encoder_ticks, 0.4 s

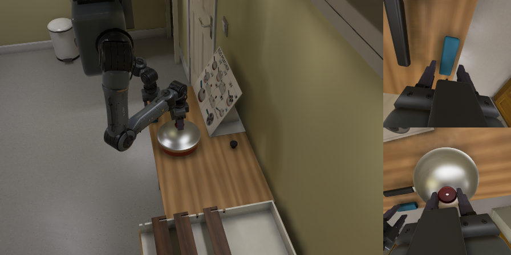R joints -11 9 -39 109 -1 -95 41, 278 -46 137, 0 0 -100, 0 -100 0, 47. L joints -32 24 -21 111 -24 -71 -38, 174 196 48, 0 0 -100, -100 1 0, 53. Torso joints 778. Base. Camera 65 -1381 1428, 14 70 -70, 98 -21 -1
1926,2153,1600,3290,2039,967,2517,47,1684,2319,1812,3306,1779,1245,1620,53,778,0,0,2048

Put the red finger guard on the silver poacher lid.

1923,2155,1591,3275,2040,987,2525,37,1684,2319,1811,3306,1779,1245,1620,53,778,0,0,2048
